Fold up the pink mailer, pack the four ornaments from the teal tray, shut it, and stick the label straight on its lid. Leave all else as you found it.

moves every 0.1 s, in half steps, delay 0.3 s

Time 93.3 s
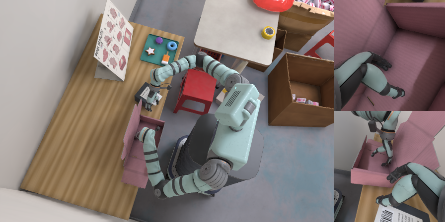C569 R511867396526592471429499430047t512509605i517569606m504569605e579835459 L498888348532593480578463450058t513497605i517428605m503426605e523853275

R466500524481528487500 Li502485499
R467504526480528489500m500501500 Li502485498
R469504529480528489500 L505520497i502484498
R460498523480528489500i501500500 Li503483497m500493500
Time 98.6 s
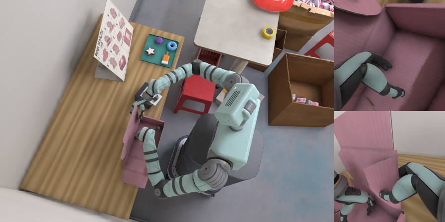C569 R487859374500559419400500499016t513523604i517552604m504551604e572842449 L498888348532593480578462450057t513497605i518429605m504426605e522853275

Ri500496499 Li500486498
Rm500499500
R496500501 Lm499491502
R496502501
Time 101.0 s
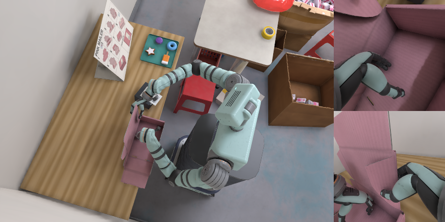C569 R486860374500559419400500499009t512527604i518549605m504547604e571843448 L498887348532593480578463450061t513497605i518424605m503424605e542869292

R502500506499500498500t500499500i500501500m500501500 Lm500490500
R504500512i500501500
R507502517t500498500i500501500m500502500
R511502529506498501500t500499500i500502500m500503500
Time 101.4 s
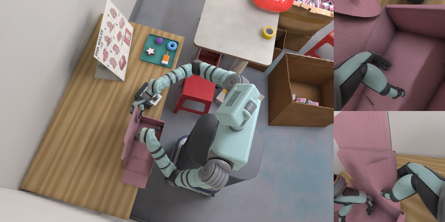C569 R487859375501558419400500499009t512526604i517549606m504547604e572843449 L498887348531593481578463450061t513497605i518424606m503424606e542869292

R517504542511498502500t500498500i500502500m500504500 Lm500492500
R530508552517498500500t500491500i500511499m500512500
R542510551523496501500t500485500i500519498m500517500 L501518494i500488497
R553512526528490505500t501488500i500518498 L500498493m500493500e480490492
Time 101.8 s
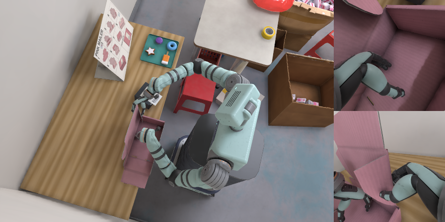C569 R489860380501560420400499499015t512523604i518552606m504550605e576841453 L498887348531593481578463450061t513497605i518424606m503423606e542869291

R561516496531484505500t501493500i500509500m500509501 L501474487495502496500e472484488
R567514480532480507500i500501501 L504448468502500506500i500494498m500496500e491494477
R571510476530480508500 L513434446510496517500i500507501m500505500
R575512474530480508500m500501500 L521436429516494526500i500511502m500507500
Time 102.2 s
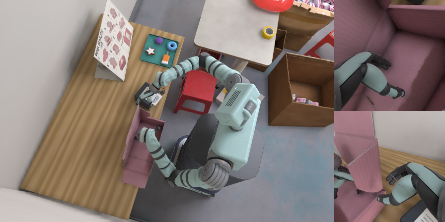C569 R499864388502574433400497494044t512511604i518570604m504566605e583837460 L498886347533592479577461450068t513497605i518416604m503418606e539868290

R567512470532482507500 L516442420517492527500m500507500
R540510452533486506500 L498464411514492520500
R510506431533492506500 L478486403512492514500e539502428
R490502417535496507500 L470496399511492509500i500501500e546502433
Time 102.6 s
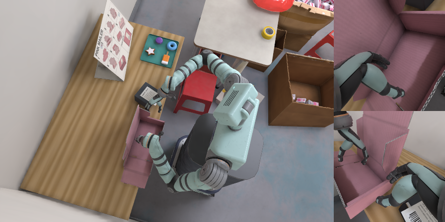C569 R514867384506588453402495478046t513510604i518569605m504568606e586836462 L500874336519598489584478450064t512497605i518421605m503422606e545869277

R480502413535500507500 L470498399511492509500e548498439
R472512419534504503500 L469500402511492512500e548496446
R469528432530508498500 L466502407510492510500e541496461
R466546448526514491500 L448508434511492505500e508496487
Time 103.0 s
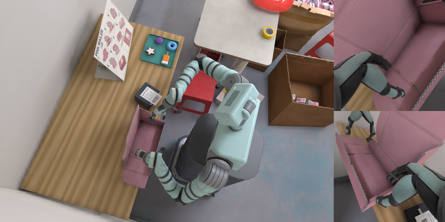C569 R515869370503597477404496472047t513510604i518569605m504569605e569839449 L495871315510600500588491453061t512497605i518424605m503424606e554870262

R466560466520516491500 L431514468510492500500e476496507
R474564481511512492500 L433516489508494497500e464496516
R490558493502508496500 L449510497506496498500e468496518
R500542497 L475502503
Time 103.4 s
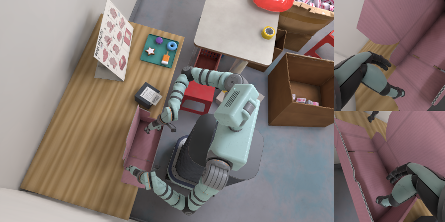C569 R508877356505600499402505480047t513510604i518569605m504569605e555840430 L484872298504599509591500458061t513497605i518424605m503424606e557869257

R503526500
R504520502500500500500 L502496503
R503516500 L501498502500500500500
R503512500
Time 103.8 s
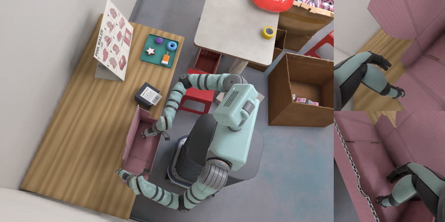C569 R505889354508600501402508485047t513510604i518569605m504569605e556844426 L475875297506599513592500460061t513497605i518424605m503424606e553868259

hold
hold
hold
Ri501501500
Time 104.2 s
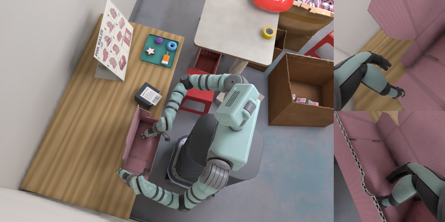C569 R505890354507600501401507485046t513510604i517568605m503568605e557845425 L475874297505599513592500460061t513497605i518424605m503424606e552868260

L502498503
L501498504
Rm500502501
Ri501502501
hold
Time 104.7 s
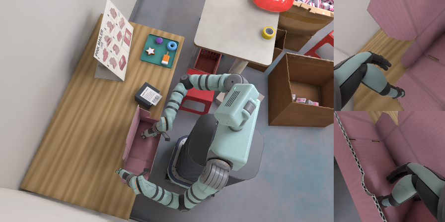C569 R505890354507600501401507485045t513510604i517568605m504568605e557845426 L475875297505599513592500460061t513497605i518424605m503424606e552868260

Rm500503501 L498500501
R504514502 L484510512503500498500
L471524528509500496500
R504518502 L471540555511500492500
L482550572512500486500
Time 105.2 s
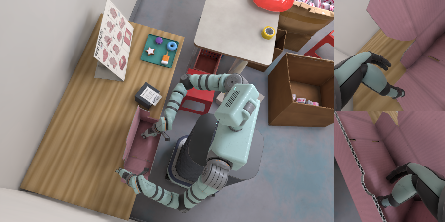C569 R505890354506600501401506485046t513510604i517568605m504568605e557845426 L474875298506599513592500460061t513497605i518424605m503424606e551868261

R504520502i502503501 L519538550516500484500
R504522502m500504501 L556520514519500482500e541518503
L580502485524500485500e566518482
L588494479524500493500e582518474
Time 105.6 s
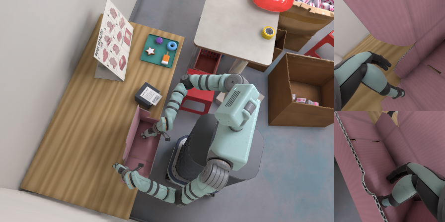C569 R505890354506600501401506485045t513510604i518568605m504568605e557845426 L470884310514597522592496460061t513497605i518424605m503424606e549870268

L586496507521496502500e593522500
Ri501504501m499505501 L576502542519492509500e598524531
Rm499505502 L553504568514490512500i500503501e577514529
L529504582508490514500e548504512
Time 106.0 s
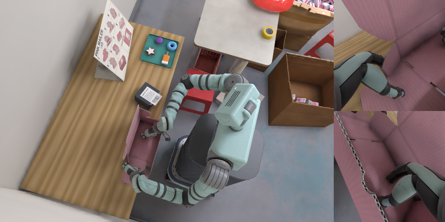C569 R505891354505600501401505485045t513510604i518568605m504568605e557845426 L488885309521590538591496460062t513497605i517422605m503424606e567874266

L505504583506488515500e519502509
L485506572506488513500i501502500e497502510
Ri502504501 L477504553504490509500e483502507
L474502536502490506500i501500499e478500501
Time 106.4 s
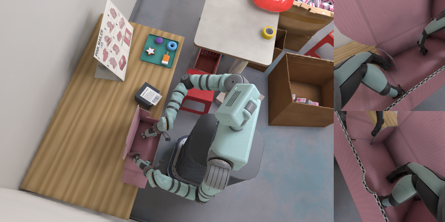C569 R505890354505600501401505485046t513510604i518568605m504569605e557845426 L498886324508588546594508468060t513497605i517425606m503424606e579876271

Rm499505502 L470502526503492505500i500499500e472498498
L472502522i500498500e473498504
L495496503502504503500m500498499e493498490
L519492482502510503500
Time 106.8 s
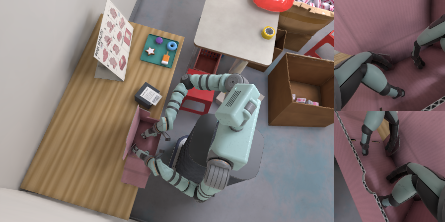C569 R505890354505600501401505485046t513510604i517568605m503568605e557845426 L492887335498587549596516476059t513497605i518426605m503425606e574876272

L528490453502516506500m501495500
L527490427503520508500m501497500
L518490408507526510500
L509490395509528513500m500501500e513434377
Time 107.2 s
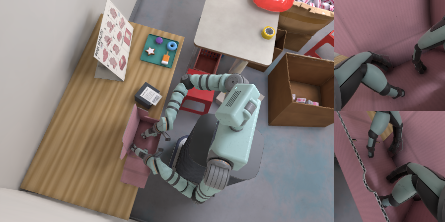C569 R505890354505600501401505485047t513510604i517569606m504569605e557845426 L494886332497586551593520471060t513497605i518425606m503424605e575875264

Rm499504501 L507492392512528514500e518430394
Ri502503500 L509496395513526515500e525438421
L517502397516524516500e539462458
L530508400519520516500
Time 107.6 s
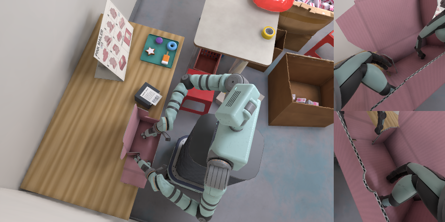C569 R505890354505600501401505485047t513510604i517569606m503569605e557845426 L498884311500583556583531454061t513497605i518425606m504423605e579862239

L550514422519514516500
Ri503503501 L568520451518508514500
L581524472517504510500
L585526491516502508500
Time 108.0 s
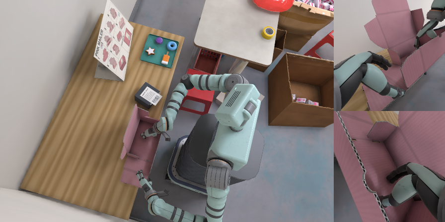C569 R505890354505600501401505485046t513510604i517569605m503569605e557845426 L503885292500576565573545448060t513497605i518425606m504424605e591857235

L565522537512500504500
L536516575509500499500
L489508560507498493500
L444500532506496488500
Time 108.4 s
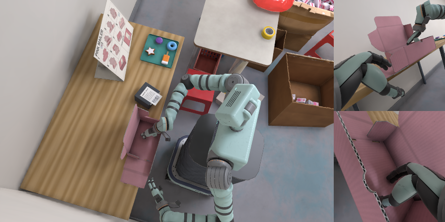C569 R505890354505600501401505485047t513510604i517569605m503569605e557845426 L520890287495567574567557453060t513497605i518425606m504424605e607858243

L420494525498498484500
Ri502502500 L417488535489500478500
Rm500502501 L436484551481504477500
L459482566477510477500
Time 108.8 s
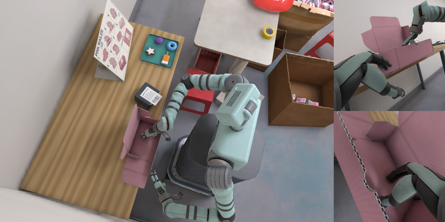C569 R505890355505600501401505485047t513510604i518569605m503570605e557845426 L515891299497564577572555457060t513497605i518425606m504424605e598863244

Ri502502501m500502502 L484484568476516480500e410480471
L502486565477520482500e418480482
L523488560477520482500i500498499e427478488
Rm500502502 L537488552477518482500i500498499e440478491
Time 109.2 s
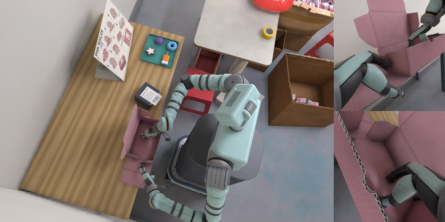C569 R505891355505600501401505485047t513510604i518569605m503570605e557845426 L504888310513574566576535446060t513497605i518426606m504424605e577859236

L542490534480514482500e457482491
L538492519484510484500
Ri501504501 L534494510487508489500i500499500
L527496503493506493500
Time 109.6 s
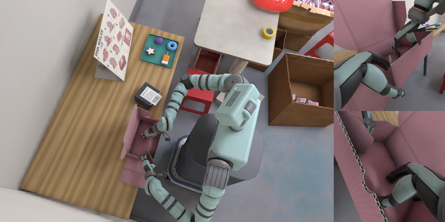C569 R505890355505600501401505485046t513510604i518568605m503569605e557845426 L510886322532581549571514431060t513497605i518424605m504424605e564854234

L514498500497504495500
Li500501501
Ri501504500m501502502 L501498502i501503501
Li501504501
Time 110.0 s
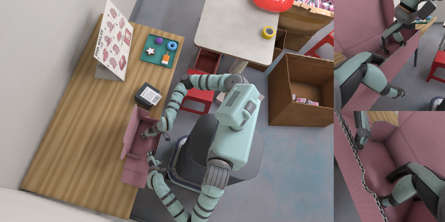C569 R505890355505600501401505485046t513510604i518568606m503569605e557845426 L517886323540582541568503427062t513497605i517422605m504424605e562852232

L498498501501500502500
L490500493506498505500i501505501
Ri501505500 L480500485514498512500
L468498479520498518500i501504500
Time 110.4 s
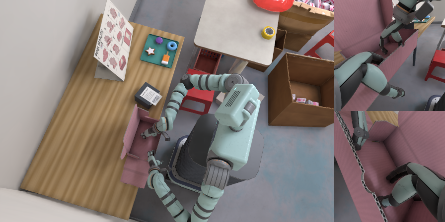C569 R505890355505600501401505485046t513510604i518568605m503569605e557845426 L517885323540582541568503427062t513497605i517422605m504424605e562852232

L462498471522496521500
L461498466525494524500
Ri500505500 L465496461523492525500
L474492453518490529500i500498500
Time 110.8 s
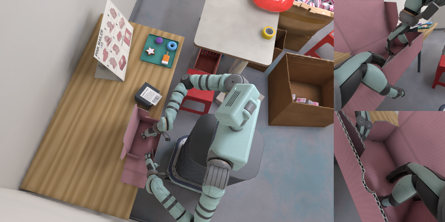C569 R505890355505600501401505485046t513510604i518568605m503569605e557845426 L510885319529580553568521430059t513497605i518427606m504424605e568854232

L486490446513488532500
Rm501501502 L501492446512490534500i499497500
L510496449512494534500
Ri500505501 L520502452512496534500
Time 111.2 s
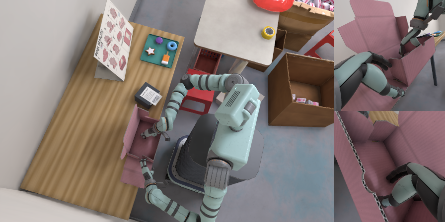C569 R505890355505600501401505485046t513510604i518568605m503569605e557845426 L504884309508575565565546440060t513497605i518426606m504424605e580858235

L530510456510496535500
L541524464512496534500
L548542471513494532500
L546558482513494532500
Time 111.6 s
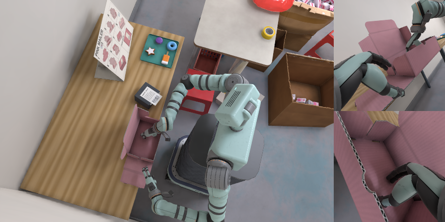C569 R505890355505600501401505485047t513510604i518568605m503569605e557845426 L508884298486568572553566447060t513497605i518424606m504424605e595862243

L536570492514496530500
R503524500 L514582502513498522500
Rm502499501 L491586509513498515500
L472566515509500509500
